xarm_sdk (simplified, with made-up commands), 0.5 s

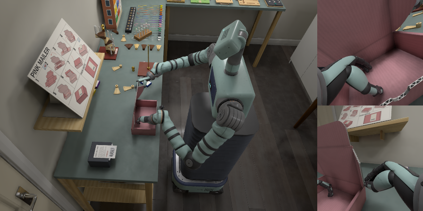R 496 -134 960, 13 79 -60, 98 -1 20, 0, tips 13 36 103, 17 46 106, 4 46 105. L 453 36 867, 5 -34 -94, -100 -1 -5, 54, tips 13 -6 105, 18 -73 105, 3 -73 105. Base. Camera 367 849 2042, 0 -63 -78, -100 -3 2
right.set_servo_cartesian([496.1, -133.9, 960.0, 161.3, -50.6, 104.3])
right.set_gripper_position(0)
right.move_thumb(12.6, 36.1, 103.2)
right.move_index(17.5, 46.5, 105.8)
right.move_middle(3.5, 46.4, 105.2)
left.set_servo_cartesian([453.3, 35.7, 867.0, -176.9, -19.6, -90.3])
left.set_gripper_position(574)
left.move_thumb(13.2, -5.8, 104.9)
left.move_index(17.5, -73.0, 105.3)
left.move_middle(3.1, -72.6, 105.2)
base.move(0.0, 0.0, 0.0)

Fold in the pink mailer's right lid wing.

right.set_servo_cartesian([494.1, -75.5, 964.9, 181.4, -52.0, 88.6])
right.set_gripper_position(32)
right.move_thumb(12.5, 31.4, 104.8)
right.move_index(17.5, 46.4, 105.8)
right.move_middle(3.6, 46.5, 105.2)
left.set_servo_cartesian([452.4, 36.2, 854.5, -176.8, -19.6, -90.8])
left.set_gripper_position(559)
left.move_thumb(-0.9, -7.1, 102.6)
left.move_index(17.5, -72.8, 105.3)
left.move_middle(4.1, -71.5, 106.2)
base.move(-0.2, 0.1, 0.0)
